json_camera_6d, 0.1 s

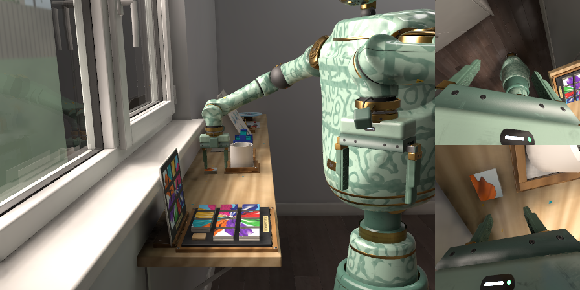R -6 78 1810, 4 98 18, 100 -3 -8, 66. L 266 74 790, 4 98 20, -70 -11 70, 110. Base. Camera 480, -4 -98 -20
{"right": {"position": [-0.006, 0.078, 1.810], "rotation": [0.074, -0.182, 0.980, 0.996, -0.028, -0.081], "gripper": 0.066}, "left": {"position": [0.266, 0.074, 0.790], "rotation": [-0.712, 0.173, -0.681, -0.701, -0.113, 0.704], "gripper": 0.110}, "base": [0.000, 0.000, 0.000]}

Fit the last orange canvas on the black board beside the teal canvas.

{"right": {"position": [-0.006, 0.088, 1.812], "rotation": [0.074, -0.182, 0.981, 0.996, -0.028, -0.081], "gripper": 0.066}, "left": {"position": [0.266, 0.074, 0.789], "rotation": [-0.712, 0.173, -0.681, -0.701, -0.113, 0.704], "gripper": 0.110}, "base": [0.000, 0.000, 0.000]}
